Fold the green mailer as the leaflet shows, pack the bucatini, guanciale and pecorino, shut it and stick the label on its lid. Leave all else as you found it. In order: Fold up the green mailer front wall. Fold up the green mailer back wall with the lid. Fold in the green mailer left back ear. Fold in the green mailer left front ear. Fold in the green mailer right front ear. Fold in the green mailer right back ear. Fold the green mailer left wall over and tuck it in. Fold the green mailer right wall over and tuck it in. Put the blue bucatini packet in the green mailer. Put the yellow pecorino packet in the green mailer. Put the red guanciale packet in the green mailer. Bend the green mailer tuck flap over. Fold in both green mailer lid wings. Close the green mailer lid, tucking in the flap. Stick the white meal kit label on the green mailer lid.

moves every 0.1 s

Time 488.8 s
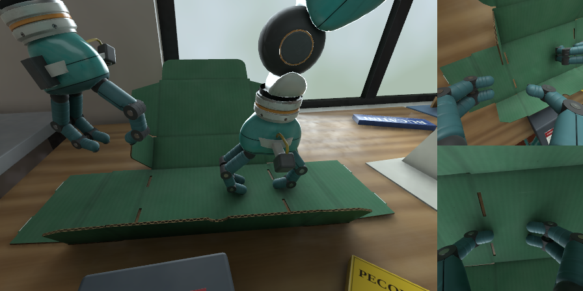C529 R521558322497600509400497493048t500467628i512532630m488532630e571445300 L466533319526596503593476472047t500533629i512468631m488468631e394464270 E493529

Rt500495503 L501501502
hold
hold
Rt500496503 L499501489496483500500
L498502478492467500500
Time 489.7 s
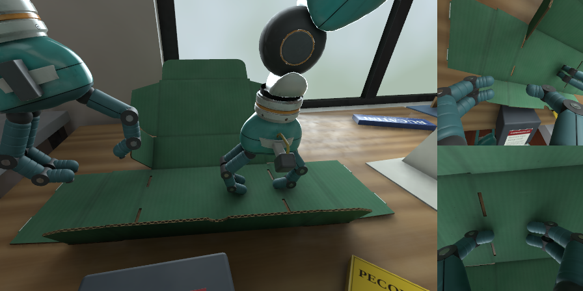C529 R521558322496600508400497493047t500468628i512533630m488532630e571445300 L464534305523597504588478542047t500533629i512468631m488468631e388462265 E493529

L498503474491460500500e492494492
L498502474490460500500
Rt500497503i500505505 L498502474490460500500
L498503476490462500500
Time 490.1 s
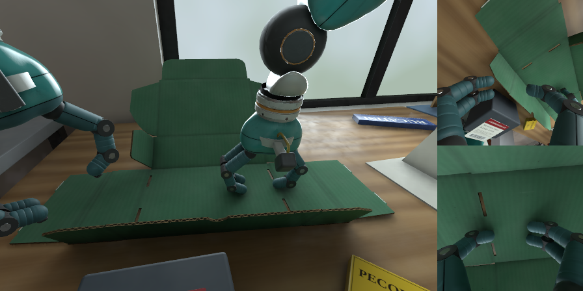C529 R521558322496600508400497493047t500468629i512533630m488532630e572445300 L463534293520598503548487587047t500533629i512468631m488468631e385460261 E493529

L498508482492467500500
L498516490494474500500
L499526504496486500500
Ri500504505 L499534515498495500500e508517508
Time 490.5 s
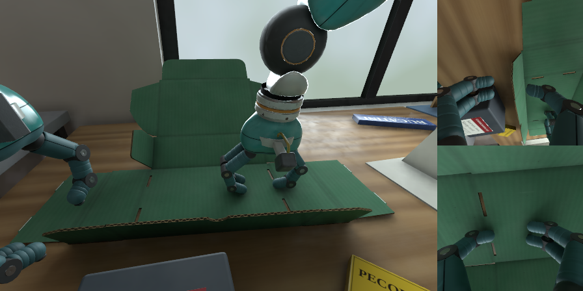C529 R521558322496600509400497493047t500468629i512533631m488532630e572445300 L462541288520598501512496599047t500533629i512468631m488468631e384465260 E493529

Rt500498503 L498538519
L498536521500501500500
L496521527501506499500
Ri500504504 L494505534503512499500
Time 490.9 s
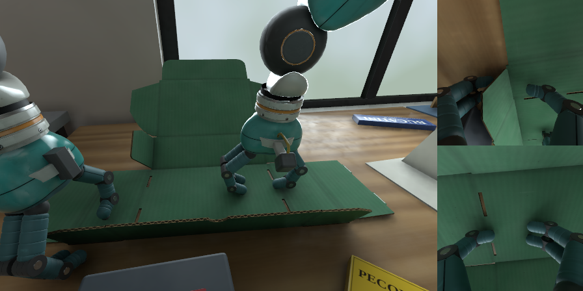C529 R521558322496600508400497493047t500468629i512533631m488532630e572445300 L461555298520598501515496599047t500533629i512468631m488468631e388472264 E493529

L499496532505520498500
Ri500503504 L508494526507527497500
L514491521508531496500
L519489518508532496500
